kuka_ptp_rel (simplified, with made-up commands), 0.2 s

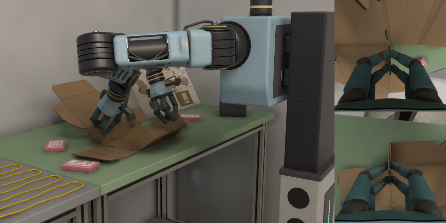R joints 81 31 -91 88 100 -97 -36, 427 -121 62, -36 -3 -93, -5 100 -1, 0, tips 19 -7 131, 19 6 130, -19 6 130, -19 -6 130. L joints 89 47 -106 116 49 -59 -9, 527 125 66, 54 -13 -83, 6 99 -12, 0, tips 19 5 130, 19 -7 130, -19 -6 131, -19 6 130. Torso joints 735. Base. Camera -431 1225 417, 53 -82 -20, -84 -54 0

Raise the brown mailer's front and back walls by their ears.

R: PTP_REL {A1 -0.74, A2 -4.85, A3 -0.09, A4 -10.24, A5 3.27, A6 -4.55, A7 -4.56}
L: PTP_REL {A1 -1.47, A2 1.36, A3 -2.91, A4 4.95, A5 -13.93, A6 -1.29, A7 8.34}
SET_torso({t1 -2.4})
